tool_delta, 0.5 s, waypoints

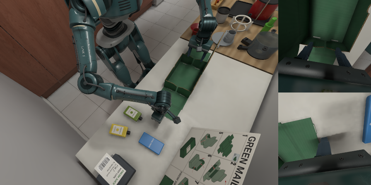R 58 698 237, 1 100 0, -55 1 -83, 0. L 286 624 579, 1 100 -1, -81 2 58, 70. Base. Camera 710, -7 87 49, 100 8 0

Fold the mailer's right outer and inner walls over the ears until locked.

R493485499500500498501 L500501513497500500501 B500500500
